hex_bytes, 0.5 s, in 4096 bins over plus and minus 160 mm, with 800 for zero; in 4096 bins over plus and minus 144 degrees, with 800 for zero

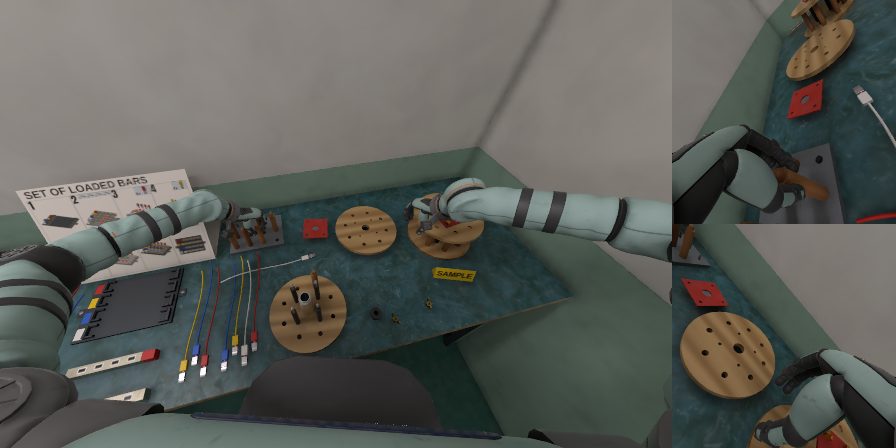R 225 491 417, 0 100 0, -29 0 96, 42, tips 13 12 105, 20 66 105, 6 67 106. L -257 578 465, 0 100 0, -69 0 -72, 12, tips 13 -26 105, 20 -49 105, 5 -51 105. Base. Head 3 49. Camera 663, 0 76 65, 100 0 0

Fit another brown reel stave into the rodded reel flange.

80080080080080080078680080080080080080080080080080B8085E5800800800FFF8007F2802800800800800800800800800800800800
